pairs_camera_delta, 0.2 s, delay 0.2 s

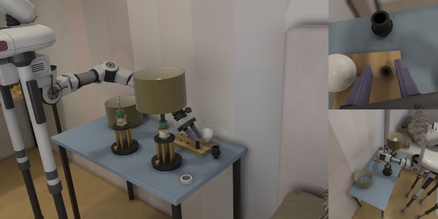R 164 143 1633, 59 80 -13, -61 33 -72, 36. Base. Camera 802, -8 -93 -35

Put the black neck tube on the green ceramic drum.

position x=+3 y=+26 z=+6 rotation rx=-0.2 ry=+0.2 rz=-0.3 | base forward=+0 left=+0 turn_left=+0.0
